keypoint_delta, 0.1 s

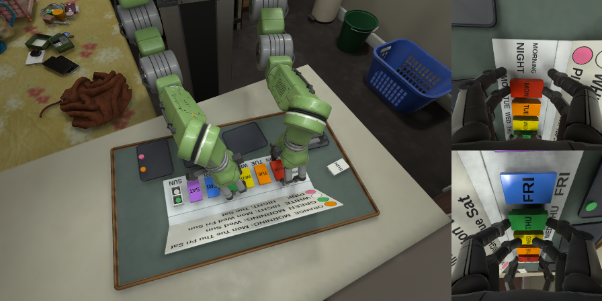R 29 621 254, 31 95 8, -26 0 97, 56, tips 19 -33 146, 18 39 147, -18 17 144, -18 -17 144. L 175 626 296, 5 100 2, 25 1 -97, 68, tips 18 42 147, 18 -41 147, -18 -35 146, -18 35 146. Base. Camera 666, 0 87 49, 100 0 0

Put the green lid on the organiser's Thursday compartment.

R500503500496500514504500486t500511498i500483498m500500499r500500499 L501493500501499496499500505t500500500i500499500m500523493r500476494 B500500500
